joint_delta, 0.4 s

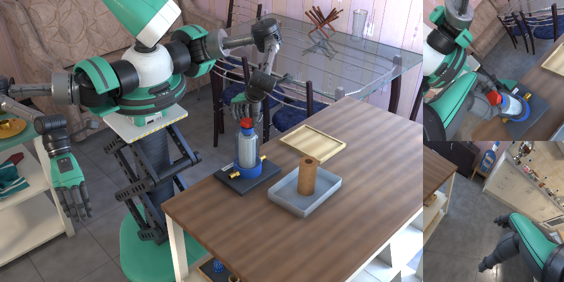R joints 79 120 -65 131 -97 58 -147, 371 -448 212, 0 0 -100, 97 -25 0, 96, tips 15 -12 123, 21 106 124, 4 106 125, -13 107 122, -28 104 102. L joints 118 30 -105 87 132 -115 -137, 423 136 228, 0 0 -100, 96 -28 0, 33, tips 19 -24 124, 20 -71 125, 3 -74 126, -13 -68 122, -28 -70 109. Torso joints 231. Base. Camera 1258 -702 968, -64 52 -57, 65 76 -5

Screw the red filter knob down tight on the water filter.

R507502499500504504497500t500500500 L565458433523482498338485t488477492i500512497m501512496r500500500l500499500 T498 B500500500
